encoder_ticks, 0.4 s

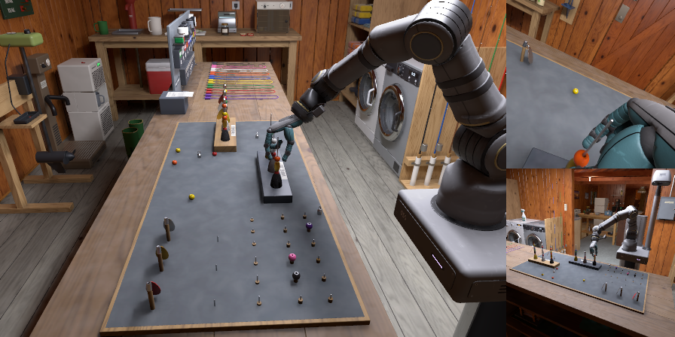R joints -8 32 -58 112 84 55 -77, 457 -210 123, 8 30 -95, 97 -26 0, 13, tips 12 21 105, 13 58 106, 5 37 61. Torso joints 581. Base. Camera 571 638 535, -5 -88 -46, -100 6 0
1961,2413,1383,3326,3006,2671,1173,13,12,21,105,13,58,106,5,37,61,581,0,0,2048

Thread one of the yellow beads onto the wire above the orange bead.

1969,2409,1369,3287,2969,2692,1215,14,13,21,105,13,58,106,5,37,61,581,0,0,2048
